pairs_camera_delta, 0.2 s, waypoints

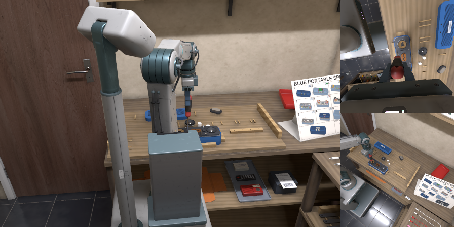R 75 -55 1233, 5 87 49, -1 -49 87, 31. Base. Camera 820, -2 -87 -49

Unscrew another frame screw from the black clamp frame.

position x=+2 y=+3 z=-1 rotation rx=-1.6 ry=-47.7 rz=-27.0 grip=-31 | base forward=+0 left=+0 turn_left=+0.0
